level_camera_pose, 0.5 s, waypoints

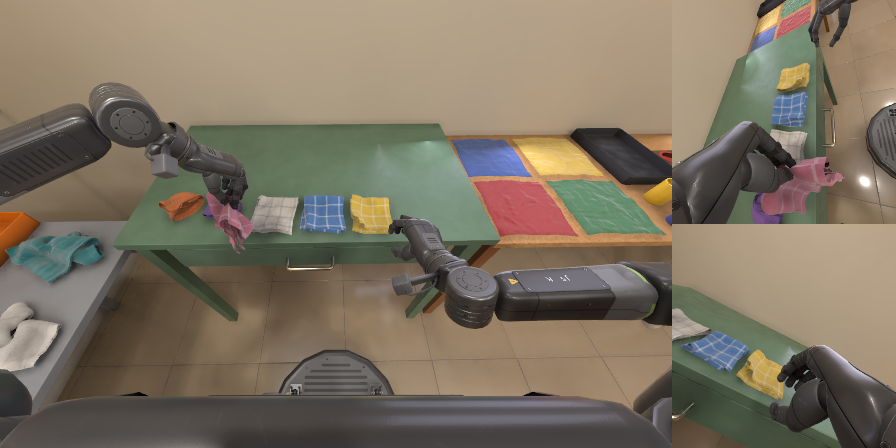R 141 469 307, -25 85 45, -1 -47 88, 30, tips 15 25 124, 21 69 126, 4 70 125, -13 70 122, -28 72 109. L -229 379 347, -15 98 -10, -81 -17 -57, 0, tips 13 -40 125, 23 -50 126, 5 -53 126, -13 -47 121, -28 -48 109. Base. Head 0 52. Camera 1417, 0 80 60, 100 0 0
R535617327475585545499453588030t500500500i500500500m500500500r500500500l500500500 L443595337485598490419483443000t500500500i500500500m500500500r500500500l500500500 B500500500 E500500

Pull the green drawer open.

L443595337486598490419483443000t506468485i496518492m500510495r500500501 B464615501
